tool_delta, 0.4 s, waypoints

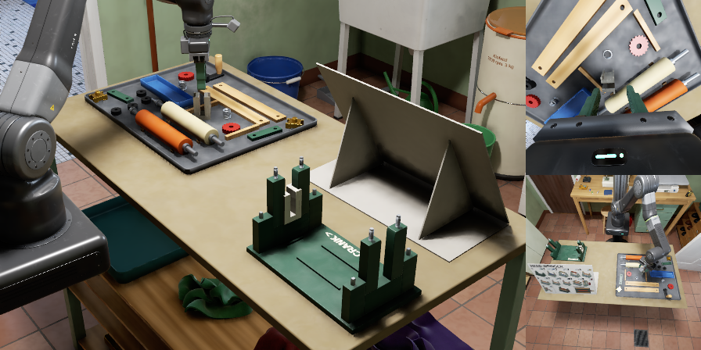R -162 776 1756, 1 100 -1, 3 -1 -100, 48. Base. Camera 890, -1 51 86, 100 1 0

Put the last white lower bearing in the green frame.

R496486515501499501500 B500500500
